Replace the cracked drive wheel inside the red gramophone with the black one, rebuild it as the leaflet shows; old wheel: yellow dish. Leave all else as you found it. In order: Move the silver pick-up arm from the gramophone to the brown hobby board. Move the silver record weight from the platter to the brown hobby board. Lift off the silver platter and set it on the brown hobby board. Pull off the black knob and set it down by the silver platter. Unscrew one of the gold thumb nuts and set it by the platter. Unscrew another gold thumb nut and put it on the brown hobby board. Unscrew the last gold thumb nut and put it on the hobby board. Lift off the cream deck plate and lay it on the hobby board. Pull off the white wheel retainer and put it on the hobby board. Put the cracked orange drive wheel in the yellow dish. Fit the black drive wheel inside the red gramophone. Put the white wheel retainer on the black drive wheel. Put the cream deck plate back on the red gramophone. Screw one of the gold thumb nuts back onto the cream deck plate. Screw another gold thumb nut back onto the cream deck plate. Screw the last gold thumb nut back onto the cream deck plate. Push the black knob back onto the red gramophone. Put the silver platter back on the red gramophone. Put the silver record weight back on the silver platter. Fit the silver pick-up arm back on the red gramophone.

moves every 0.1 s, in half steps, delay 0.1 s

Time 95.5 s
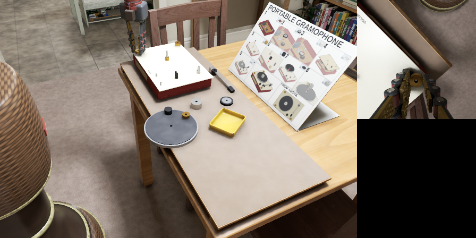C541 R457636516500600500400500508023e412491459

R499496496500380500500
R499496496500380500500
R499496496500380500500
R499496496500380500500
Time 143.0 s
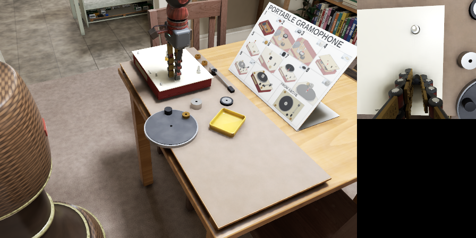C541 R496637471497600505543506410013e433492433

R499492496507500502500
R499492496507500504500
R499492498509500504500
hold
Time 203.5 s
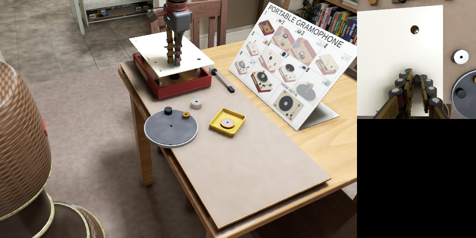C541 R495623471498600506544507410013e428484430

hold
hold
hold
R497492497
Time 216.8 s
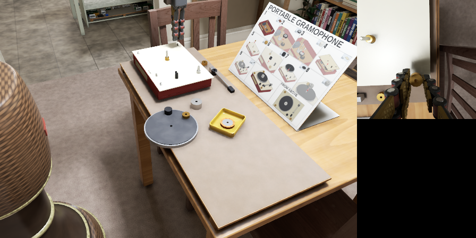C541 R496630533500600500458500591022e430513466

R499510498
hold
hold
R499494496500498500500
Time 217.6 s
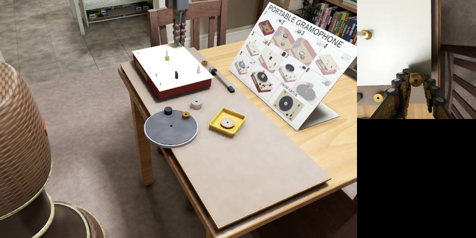C541 R497633534500600500458500591022e431516467

R497500497
R499504496
R499506496
R499508496
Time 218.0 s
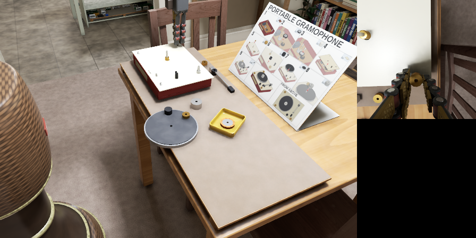C541 R497634534500600500458500591022e431517467

R497506497
R497502497
R497496497
hold
hold
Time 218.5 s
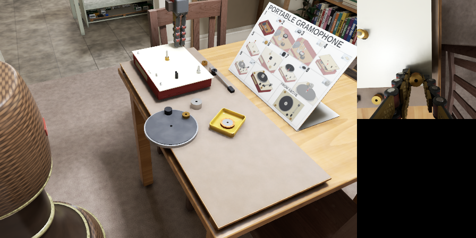C541 R497635534500600500458500591022e431517467

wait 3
R498496494500548500500
R498496494500598500500
R498496494500618500500
R498496494500620500500
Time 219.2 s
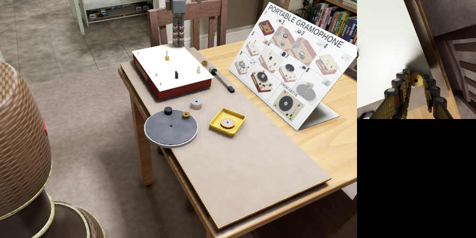C541 R498635534500600500501500600022e431517467

R498496494499620502500
R498496494499620502500
R498496494500620500500
R496496495498618501500
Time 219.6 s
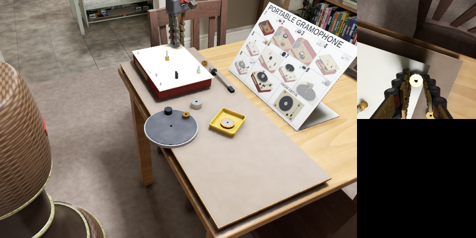C541 R498635534500600501584499554022e431517467

R497496497498618501500
R496496495500620500500
R496496495500620500500
R498496494501618502500
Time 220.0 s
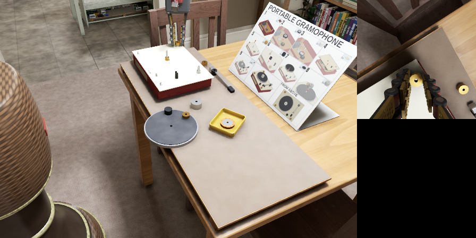C541 R497635534500600500598500481022e431517467

R497496497501618502500
R497496497498618501500
R497496497498618501500
R497496497500618500500
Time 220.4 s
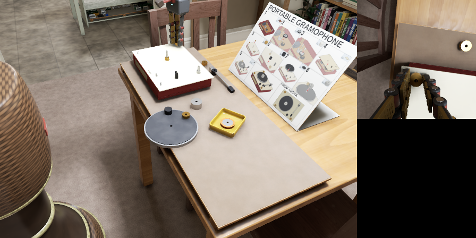C541 R497636534500600500539500408022e431517467

R497496497500618500500
R499496496500620500500
R499496496500620500500
R499496496500618500500
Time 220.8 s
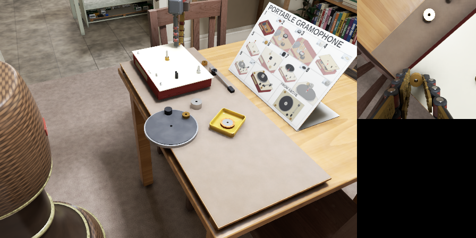C541 R497636534500600500454500411022e431517467

R499496496500618500500
R499496496498618501500
R499496496498618501500
R499496496500618500500
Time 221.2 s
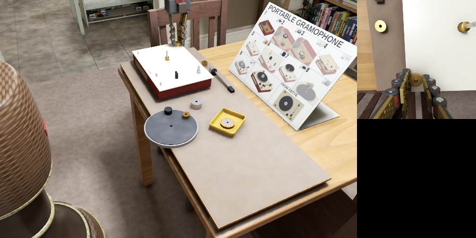C541 R497636534500600500403500477022e431517467

R499496496500620500500
R499496496500612500510
R499496496498570501509
R499496496500526500500
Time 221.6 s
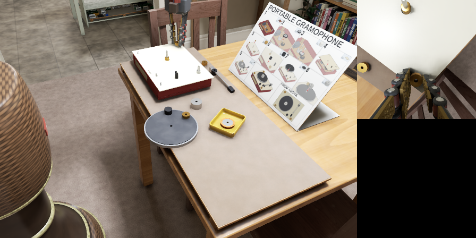C541 R497636534500600500411500546022e431517467

hold
hold
hold
hold
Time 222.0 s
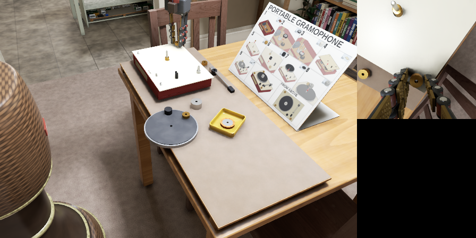C541 R497636534500600500414500550031e431517467

hold
hold
hold
R497494497500450500500
R497496497500402500500
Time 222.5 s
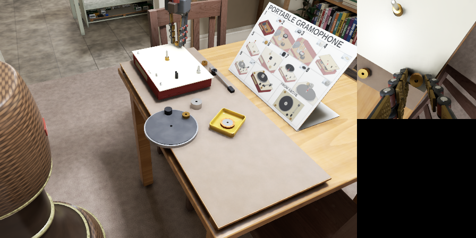C541 R497636534500600500408500538031e431517467

R497496497500382500500
R499496496500380500500
R499496496500380500500
R498496494500380500500
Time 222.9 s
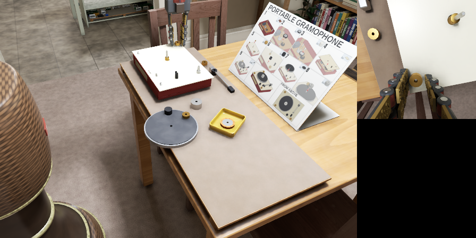C541 R497636534500600500412500453031e431517467

R498496494502380501500
R499494496502380501500
R499496496500380500500
R499496496500378500500
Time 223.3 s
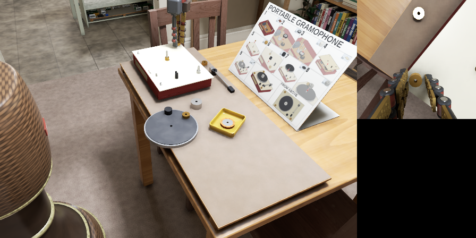C541 R497636534500600500480500402031e431517467

R499496496500378500500
R499496498502380499500
R499496498502380499500
R499496496502380499500
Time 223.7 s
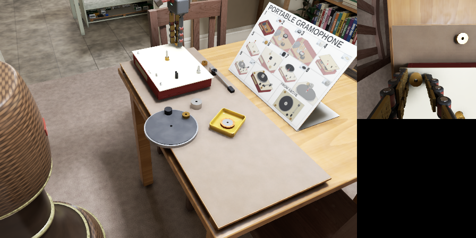C541 R497636534500600500564500423031e432517467

R501496496500380500500
R499496498500380500500
R500496500502380499500
R498494499502380499500
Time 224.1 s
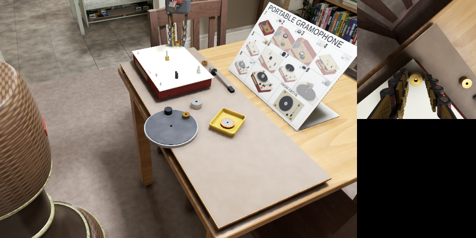C541 R498636534499600500599501489031e432518467

R499494496502380499500
R498496499500380500500
R499496498499380498500
R498496499502380499500
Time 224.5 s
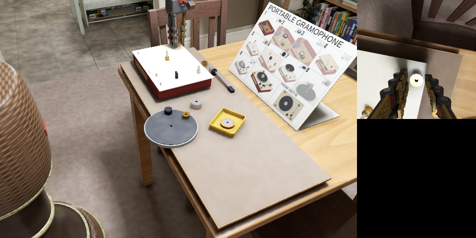C541 R498636534499600500571501570031e432518467

R498494499502380499500
R497496497502380499500
R497496497502380499500
R497496497500388500488
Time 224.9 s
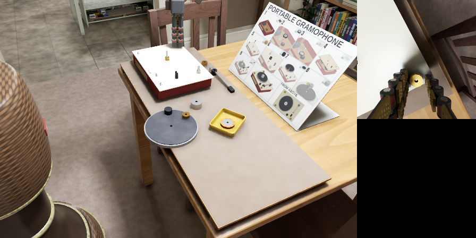C541 R497636534500600500491500600031e432517467

R499496498500428500500
hold
hold
hold
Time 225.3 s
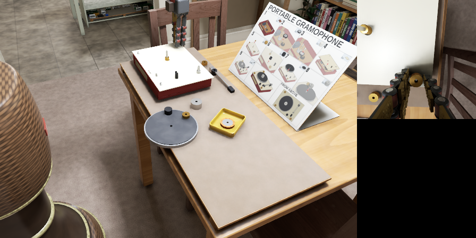C541 R497636534500600500450500587024e432518467

hold
R497494497500508500500
R499494496500548500494
R499494496500594500500
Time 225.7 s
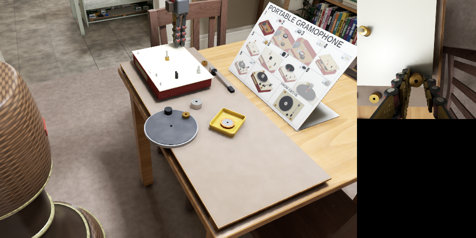C541 R497636534500600500456500590023e432518467

R499494496500616500500
R499494496500620500500
R499494496498620501500
R499494496498620501500
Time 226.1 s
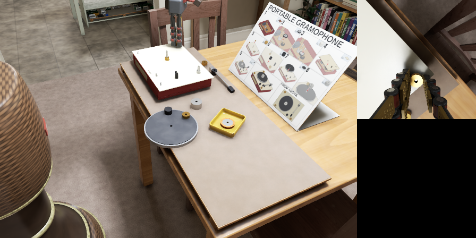C541 R497636534500600500547500588023e432517467

R498494494498620501500
R498494494500620500500
R498494494500620500500
R498494494498620501500
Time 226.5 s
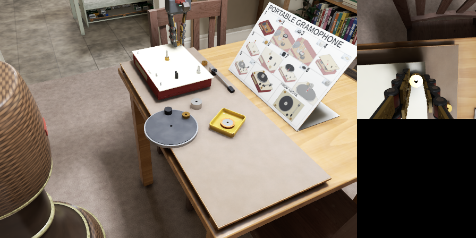C541 R498636534500600501595500530023e432517467

R498494494498620501500
R498494494500620500500
R496494495500622500500
R496494495500622500500
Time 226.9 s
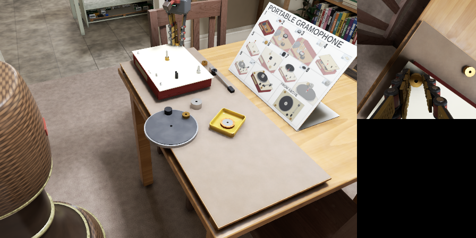C541 R497636534500600500577500436023e431517467

R496494495501620502500
R496494495501620502500
R496494495498620501500
R497494497498620501500
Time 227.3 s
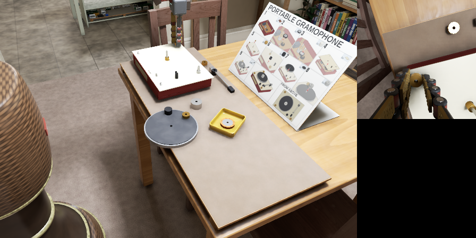C541 R497636534500600501510501401023e431517467

R497494497500620500500
R497494497500620500500
R497494497500620500500
R497494497500620500500
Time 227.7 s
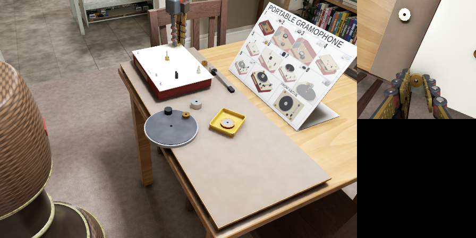C541 R497636534500600500422500437023e431517467

R497494497500622500500
R497494497500622500500
R499494496500620500500
R499494496500612500510
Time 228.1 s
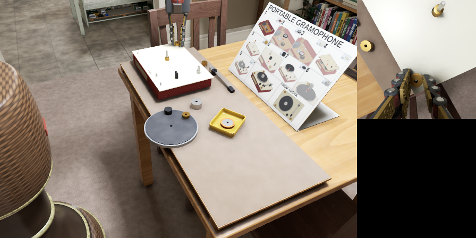C541 R497636534500600500402500520023e431517467

R499494496500572500508
hold
hold
hold
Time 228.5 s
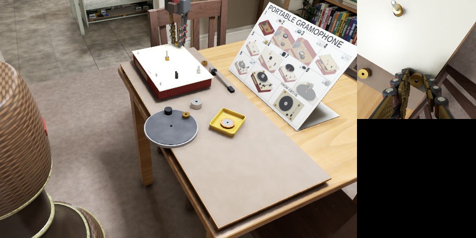C541 R497635534500600500413500550031e431517467

hold
R498498499501500502500
hold
R499496498500500500500
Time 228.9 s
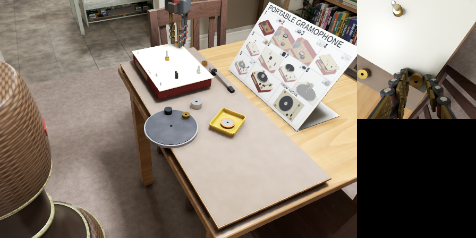C541 R497636534499600500413499550031e432517467

hold
hold
R497496497500452500500
R497496497500402500500
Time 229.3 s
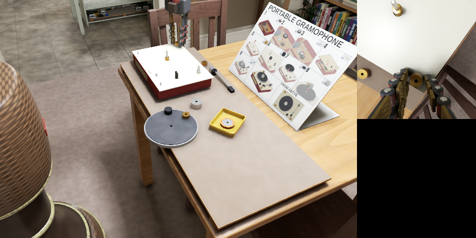C541 R497636534500600500408500539031e432517467

R499494496502380499500
R499494496502380499500
R498496494502380499500
R497496497500380500500
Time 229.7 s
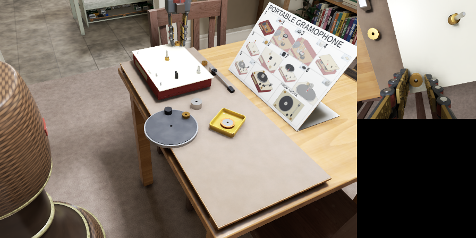C541 R497636534500600500407500463031e431517467

R499496496500380500500
R499496496500380500500
R499496496502380499500
R499496496502380499500
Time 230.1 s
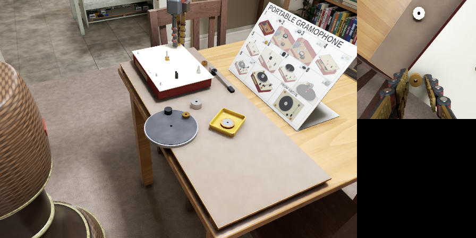C541 R497636534500600500469500405031e431517467

R501496496500380500500
R499496496500380500500
R499496498500380500500
R499496498502380499500
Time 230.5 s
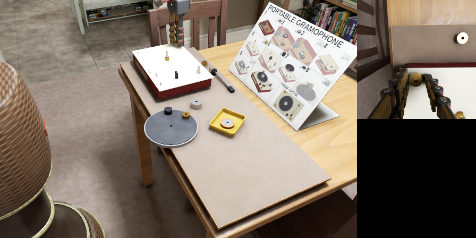C541 R497636534500600500563500423031e432517467

R499496498502380499500
R499494496500380500500
R499494498500380500500
R499496498502380499500
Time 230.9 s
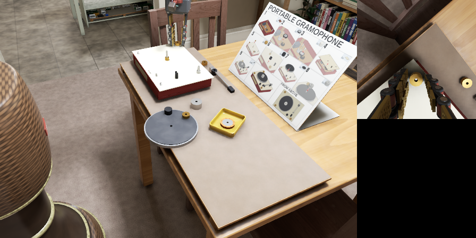C541 R497636534500600500599500489031e432517467

R499496498502380499500
R499496496502378499500
R498496499500378500500
R498496499500380500500
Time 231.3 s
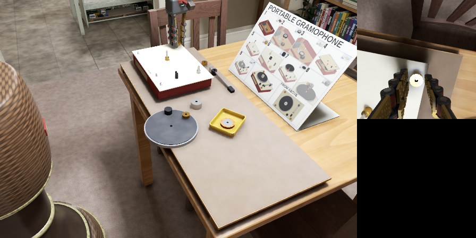C541 R498636534499600500563500578031e432518467

R498496499502380499500
R497496497502380499500
R497496497502380499500
R498494499502388499488
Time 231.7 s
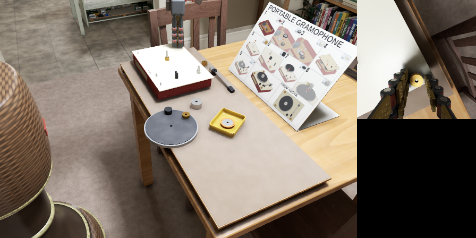C541 R497636534500600500479500598031e432518467

R498496499502430499500
R499496496500474500500
R499496496
hold
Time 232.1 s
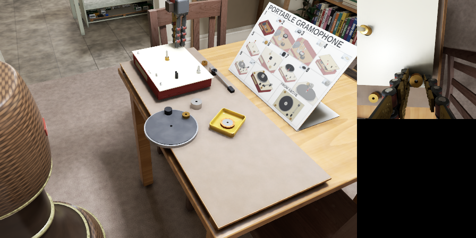C541 R497636534500600500450500587024e432518467

hold
R498494499500508500500
R499496498500550500495
R499496498500594500500
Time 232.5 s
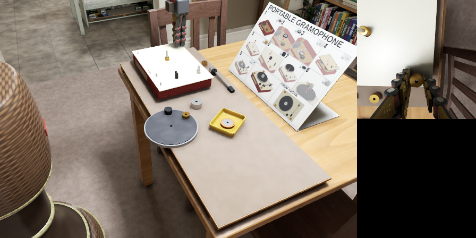C541 R497636534499600500463500593023e432518467

R499496498499616498500
R499496496499620498500
R499496496500620500500
R501496496500620500500
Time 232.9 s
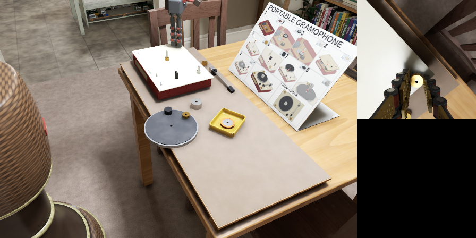C541 R497636534500600500547500588023e432517467

R501496496500620500500
R501496496500620500500
R501496496500620500500
R498496494500620500500
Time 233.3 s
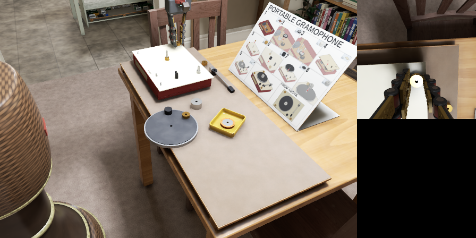C541 R497636534500600500595500531023e432517467

R498496494500622500500
R498496494498622501500
R498496494498620501500
R498496494500620500500
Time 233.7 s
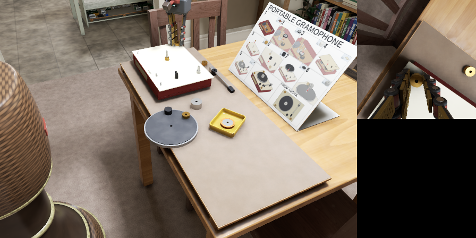C541 R497636534500600500584500445023e432517467

R498496492500620500500
R496496493500620500500
R496496495500620500500
R496496495501620502500
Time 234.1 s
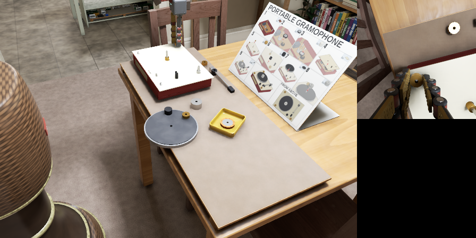C541 R497636534500600500511500401023e431517467

R496496495501620502500
R496496495498622501500
R496496495498622501500
R497496497498620501500
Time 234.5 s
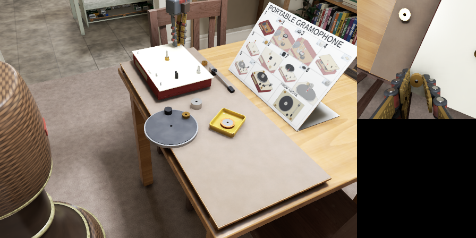C541 R497636534500600500422500437023e432517467

R497496497500620500500
R497496497500620500500
R497496497500620500500
R497496497500612500510
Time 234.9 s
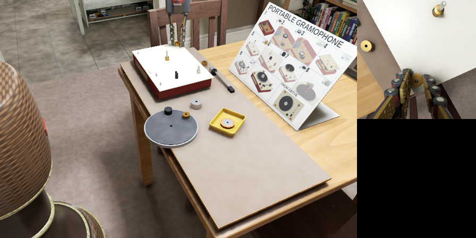C541 R497636534500600500400500510023e431517467

R498496499501572502508
hold
R498496499500504500500
hold
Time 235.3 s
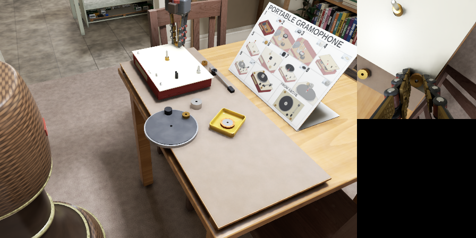C541 R497636534500600500414500550024e432517467

hold
hold
hold
hold
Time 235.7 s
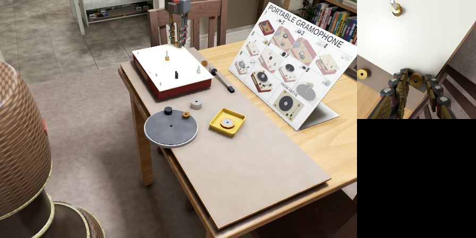C541 R497636534500600500414500550031e432517468

R499494496500454500500
R497494497500410500500
R497496497500390500500
R497496497502390499500
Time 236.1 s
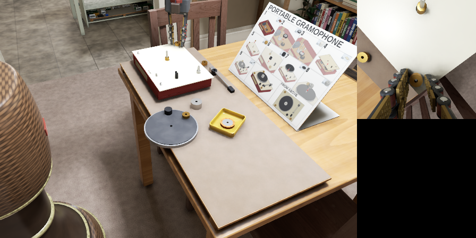C541 R497636534500600500401500511031e432517468

R498496494502390499500
R498496494500390500500
R498496494500390500500
R499496496500390500500
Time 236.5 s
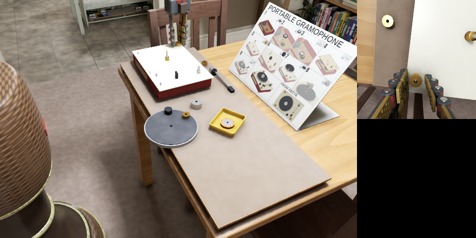C541 R497636534500600500424500435031e431517467

R499496498500390500500
R499496496500388500500
R499496496500388500500
R499494496502390499500
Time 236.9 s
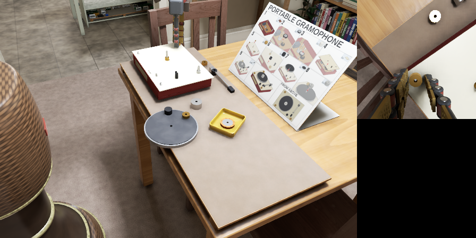C541 R497636534500600500496500400031e431517467

R499496498502390501500
R501496498500390500500
R499498496500390500500
R499496498500390500500
